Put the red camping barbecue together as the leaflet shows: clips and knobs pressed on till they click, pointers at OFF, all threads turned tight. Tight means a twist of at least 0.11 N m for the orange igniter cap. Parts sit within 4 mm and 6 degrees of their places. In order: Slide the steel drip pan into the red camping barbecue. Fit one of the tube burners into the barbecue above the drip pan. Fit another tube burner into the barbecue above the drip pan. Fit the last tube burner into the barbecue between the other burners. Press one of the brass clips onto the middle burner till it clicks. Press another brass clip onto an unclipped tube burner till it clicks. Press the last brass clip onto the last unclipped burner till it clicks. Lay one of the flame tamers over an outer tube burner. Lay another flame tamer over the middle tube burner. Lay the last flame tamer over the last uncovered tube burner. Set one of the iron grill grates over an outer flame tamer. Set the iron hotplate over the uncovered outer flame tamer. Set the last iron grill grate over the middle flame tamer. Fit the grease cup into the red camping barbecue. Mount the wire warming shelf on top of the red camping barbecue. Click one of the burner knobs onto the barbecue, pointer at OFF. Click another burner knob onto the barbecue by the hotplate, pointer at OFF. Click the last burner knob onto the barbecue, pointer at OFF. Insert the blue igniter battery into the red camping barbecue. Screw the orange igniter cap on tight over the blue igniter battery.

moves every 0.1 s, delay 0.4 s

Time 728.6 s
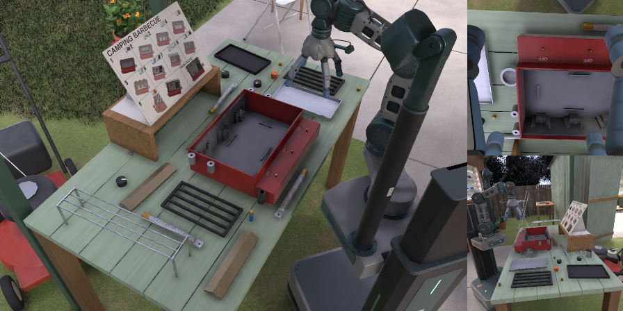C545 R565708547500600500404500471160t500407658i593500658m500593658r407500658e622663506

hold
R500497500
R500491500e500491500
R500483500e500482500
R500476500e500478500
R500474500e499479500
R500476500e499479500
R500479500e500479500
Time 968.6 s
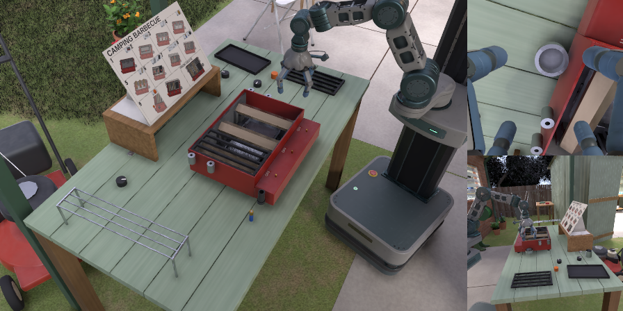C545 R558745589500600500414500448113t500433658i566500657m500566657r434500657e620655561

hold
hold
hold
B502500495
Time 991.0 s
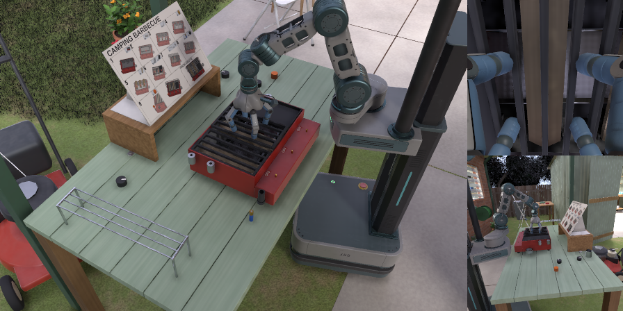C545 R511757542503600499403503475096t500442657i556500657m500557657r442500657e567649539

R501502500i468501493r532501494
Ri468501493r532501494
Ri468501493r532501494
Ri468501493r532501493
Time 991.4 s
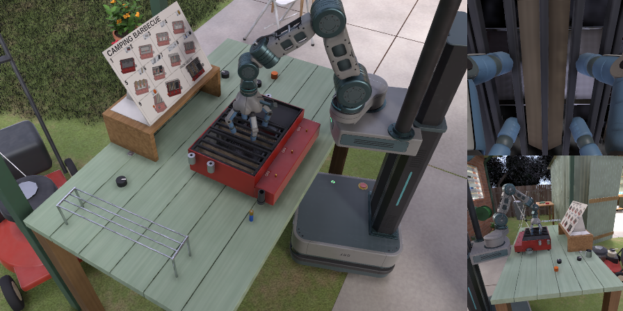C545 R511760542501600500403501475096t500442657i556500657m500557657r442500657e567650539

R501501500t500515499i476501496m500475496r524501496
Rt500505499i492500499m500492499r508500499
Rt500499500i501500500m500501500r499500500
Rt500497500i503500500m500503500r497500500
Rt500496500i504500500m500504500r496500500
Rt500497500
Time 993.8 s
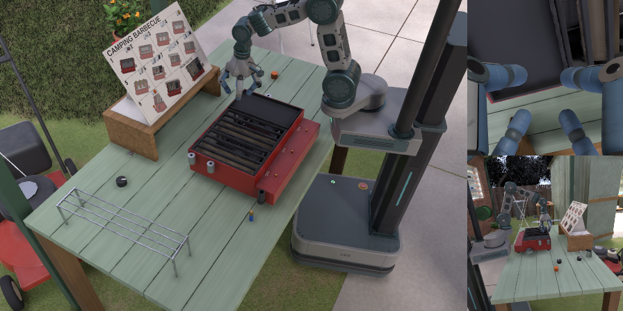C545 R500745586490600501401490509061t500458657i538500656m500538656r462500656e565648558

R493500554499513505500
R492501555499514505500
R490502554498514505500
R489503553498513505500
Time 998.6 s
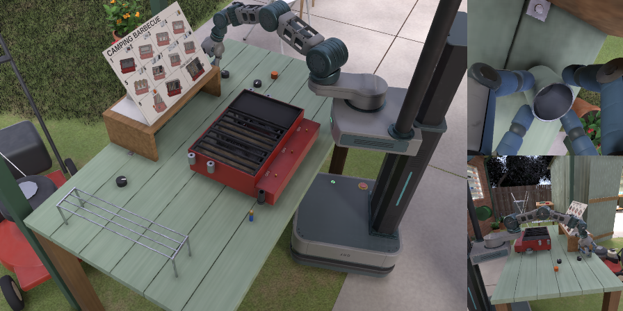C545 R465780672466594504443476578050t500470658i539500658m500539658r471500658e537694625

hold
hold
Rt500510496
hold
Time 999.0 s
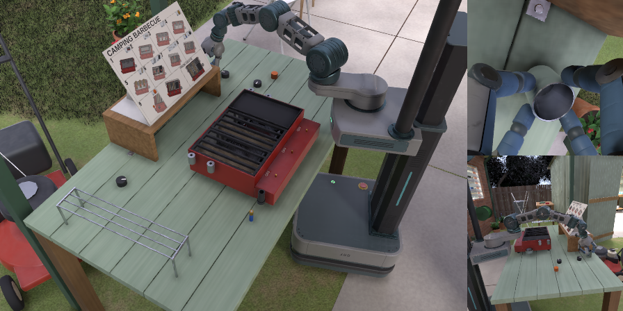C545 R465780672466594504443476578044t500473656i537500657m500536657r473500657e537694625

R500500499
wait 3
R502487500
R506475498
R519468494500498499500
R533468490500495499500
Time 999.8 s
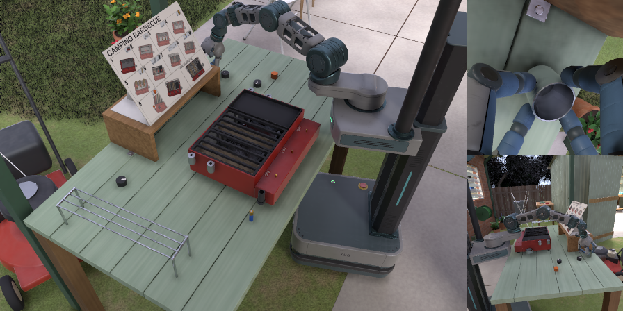C545 R465781672466594504443476578044t500473656i537500657m500536657r473500657e537694625

R542468490500493499500
R545468490499492499500
R545469490499492498500
R545470490499492498500
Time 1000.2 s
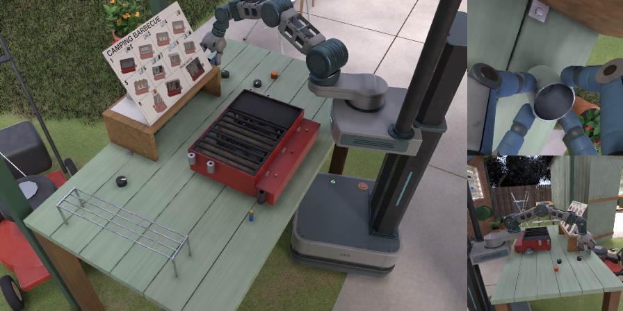C545 R470771670466594504441476577044t500473656i537500657m500536657r473500657e542682621

R546471489499491499500
R546471489500491499500
R544472489500492499500e524480482
R540474488499493499500
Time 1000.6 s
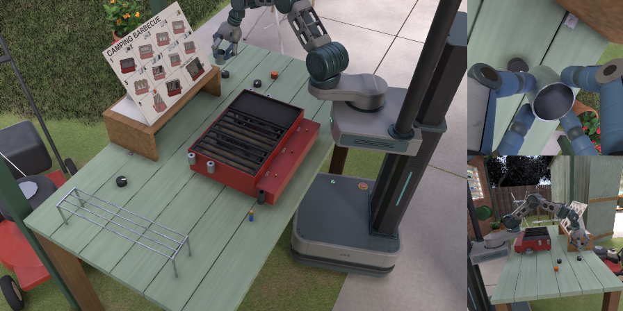C545 R489757666467594500433476570044t500473656i537500657m500536657r473500657e553667614

R531480489499495499500
R521487493499496499500
R510494495
R504498499
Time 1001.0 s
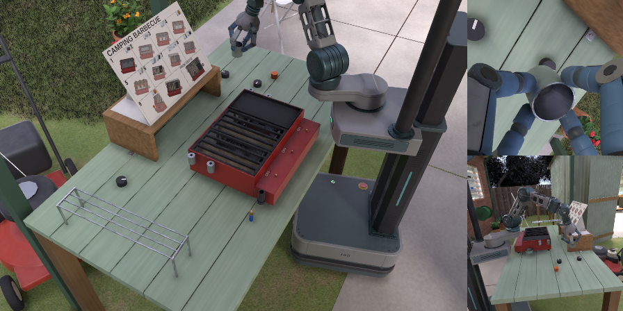C545 R508745662468595497425476562044t500473656i537500657m500536657r473500657e564658607

hold
hold
B500500501
B497500507
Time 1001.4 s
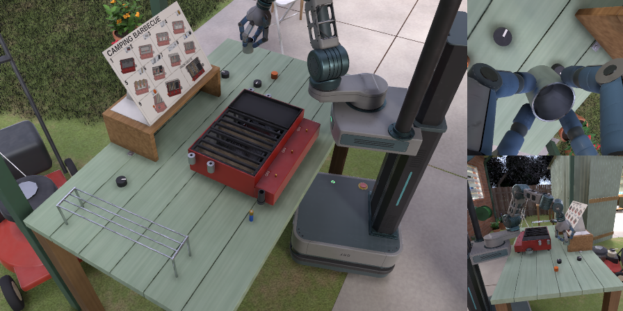C545 R516740659469595495422478558044t500473656i537500657m500536657r473500657e567655605

B492500518
B486500532
R500499498 B480499544
B475499555
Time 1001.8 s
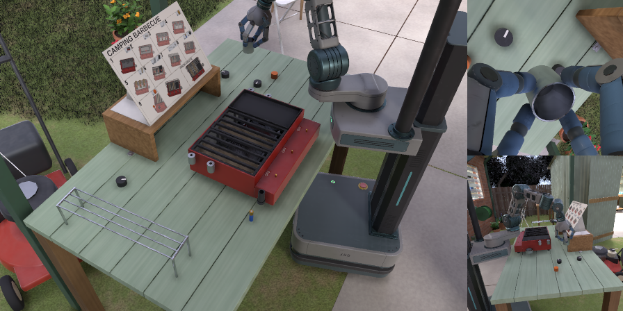C545 R515740659469595494422478558044t500473656i537500657m500536657r473500657e567655604

B472498562
B469498568
B467498571
R500499499 B466498573
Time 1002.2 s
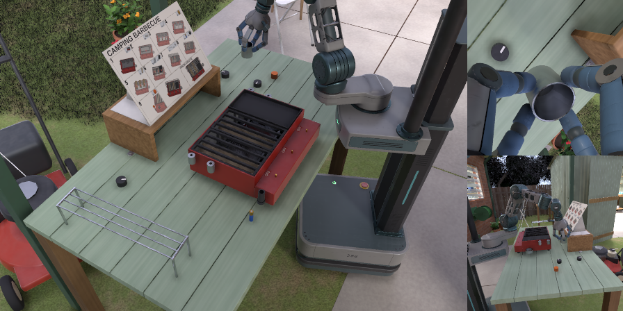C545 R513740644470595491416478549044t500473656i537500657m500536657r473500657e571655594

B466498574
B468498572
Ri480501493r516501493 B470498566
R500500501 B473498558
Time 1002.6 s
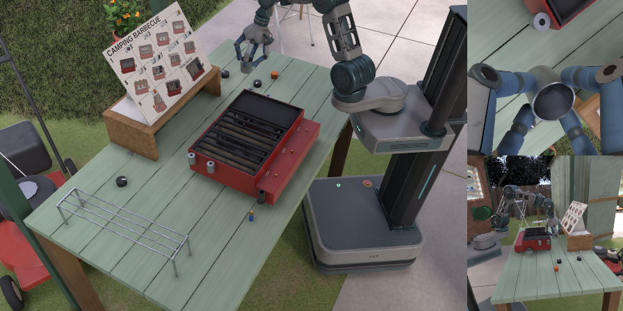C545 R514740611473595484407478528044t500473656i537500657m500536657r473500657e581655578

B477499549
R500500502 B482499538
B487499527
B493499515
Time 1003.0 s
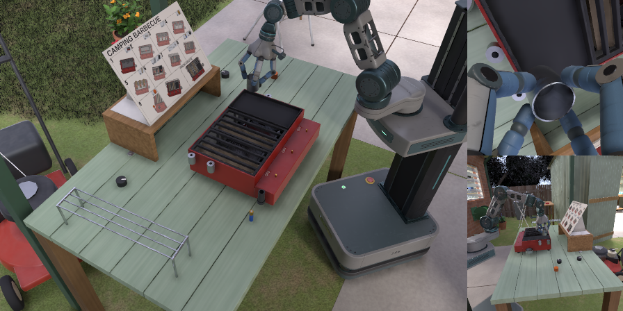C545 R520740585476595479403478510044t500473656i537500657m500536657r473500657e594655564

R499500501
hold
hold
hold
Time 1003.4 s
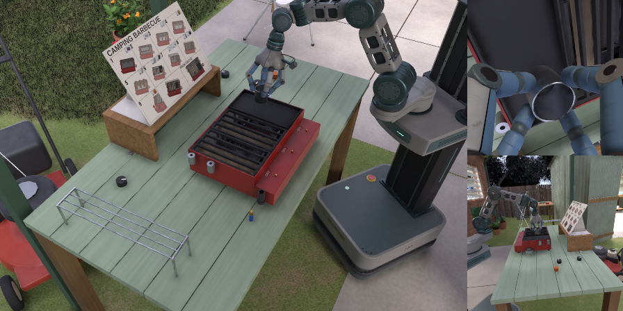C545 R526740572478595477403478499044t500473656i537500657m500536657r473500657e600655560

R501500500
hold
hold
hold
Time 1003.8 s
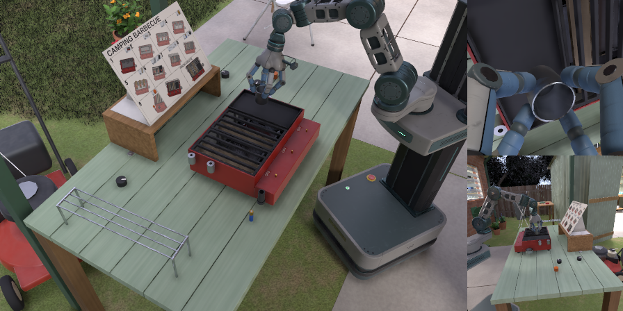C545 R526740572479595477403478499044t500473656i537500657m500536657r473500657e600655560

R510500507500499500500 B500500500
R522500515500497500500
R533500523500495500500
R538501528500493500500
R542506530500492499500i480501492m499481493r515501493
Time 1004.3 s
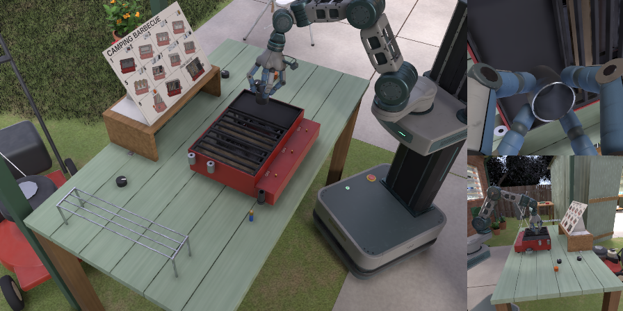C545 R527740573479595477403478498044t500473656i537500657m500536657r473500657e600655560

R543511528500492499500
R539519518500493499500
R533526507500494499500i481501493m499481493r515501493
R522534495500496499500
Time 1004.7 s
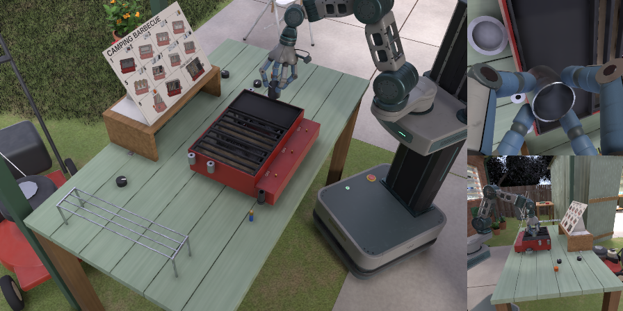C545 R545742586481595475403478488044t500473656i537500657m500536657r473500657e607652564

R512537488500498499500
R505532489i480501493m499481493r515501494
R502523496
R501512500501500500500
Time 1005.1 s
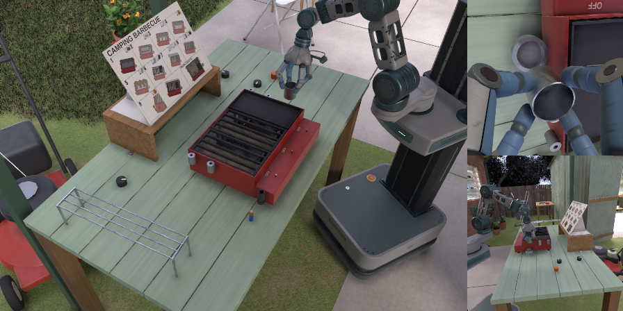C545 R556752589483595473404478481044t500473656i537500657m500536657r473500657e611653566

R500504500i481501493m499481493r515501494
Ri481501493m499481493r515501493
Ri480501493m499481493r515501493
R499500500i480501493m499481493r515501494
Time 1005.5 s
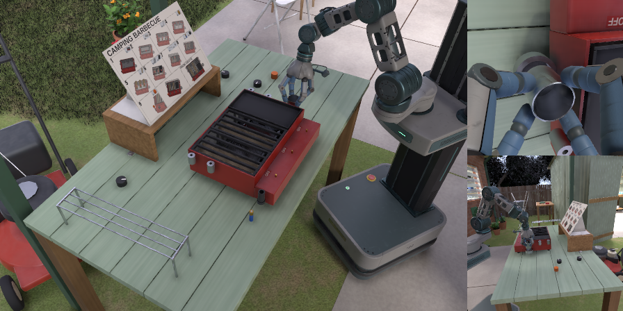C545 R558763586484595473404478480044t500473656i537500657m500536657r473500657e608655568

R499505499500499500500i480501493m499481493r515501494
R498510499501498499500i480501493m499481493r515501494
R498511500i480501493m499481493r515501494
R499509500500499500500i480501493m499481493r515501494
R500505500i480501493m499481493r515501494
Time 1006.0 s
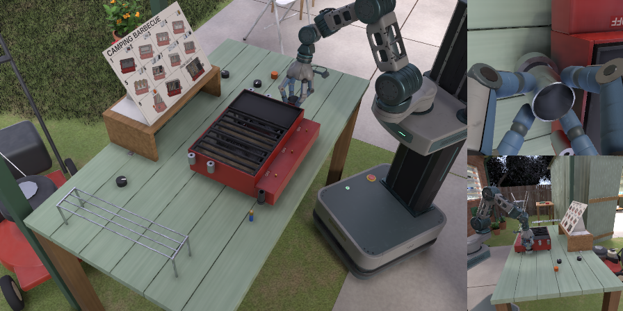C545 R558764586484595473404478480044t500473656i537500657m500536657r473500657e608656568

Ri480501493m499481493r515501494
Ri480501493m499481493r515501494
R501500500i480501493m499481493r515501494
R501501500i480501493m499481493r515501494e503503498
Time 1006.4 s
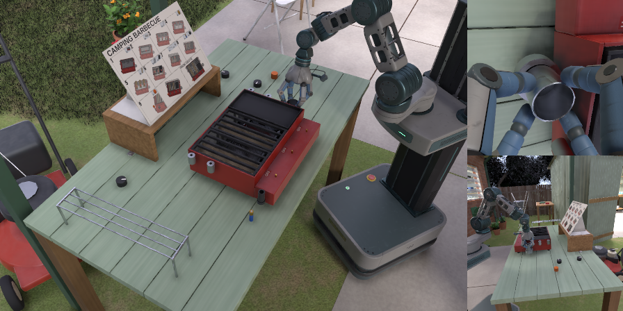C545 R557768586485595473405479478044t500473656i537500657m500536657r473500657e606657569

R500505500i480501493m499481493r515501494
R500509500i480501493m499481493r515501494
R500510501i480501493m499481493r515501494
R500508500t500507497i485501495m499486495r512501495
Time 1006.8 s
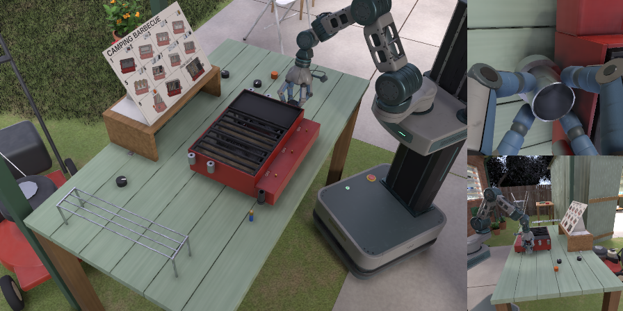C545 R557768586485595473405479478044t500473656i537500657m500536657r473500657e607658569

R500504499t500502499i495500499m500495499r504500499
Rt500499500i501500500m500501500r499500500
Rt500497500i503500500m500503500r497500500
Rt500495500i505500500m500505500r495500500
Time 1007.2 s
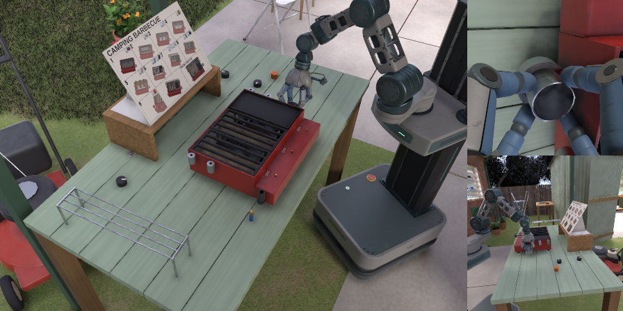C545 R557772586485595473405479478045t500473657i537500657m500536657r473500657e605660570

Rt500487500i509500500m500510500r486500500
Ri510500500m500511500r488500500
Rt500492501i510500500m500510500r492500500
Ri508500500m500508500
